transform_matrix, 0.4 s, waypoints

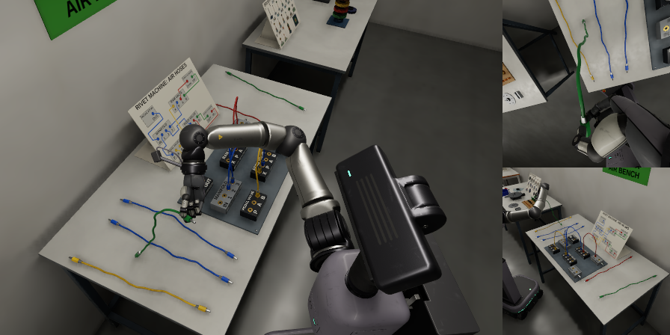R 421 -196 398, 16 98 -13, -12 -11 -99, 2, tips 15 28 90, 15 48 92, 6 38 52, -8 37 47. Base. Camera 336 261 1118, -9 -65 -76, -99 10 4
matrix: 0.980 -0.123 0.158 0.421 -0.172 -0.115 0.978 -0.196 -0.102 -0.986 -0.133 0.398; gripper: 0.002; thumb: 0.015 0.028 0.090; index: 0.015 0.048 0.092; middle: 0.006 0.038 0.052; ring: -0.008 0.037 0.047
base: 0.000 0.000 0.000

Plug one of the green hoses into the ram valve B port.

matrix: 0.818 -0.161 0.553 0.391 -0.566 -0.046 0.823 -0.182 -0.108 -0.986 -0.128 0.460; gripper: 0.000; thumb: 0.015 0.040 0.084; index: 0.019 0.035 0.083; ring: -0.009 0.037 0.046
